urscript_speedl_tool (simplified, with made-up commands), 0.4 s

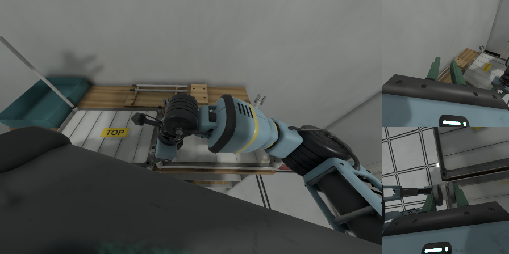R -111 393 177, -44 90 -1, -2 0 100, 38. L -300 -33 337, 61 34 72, 58 43 -69, 26. Base. Head 17 54. Camera 524, 0 81 58, 100 0 0

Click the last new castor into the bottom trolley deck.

right: speedl(in_tool([-0.013, 0.000, 0.029, 0.00, 0.00, 0.00]), a=5)
right: rq_move(190)
left: speedl(in_tool([0.000, 0.000, 0.000, 0.00, 0.00, 0.00]), a=5)
left: rq_move(195)
set_base([0.000, 0.000, 0.000])
set_head([0.00, 0.00])
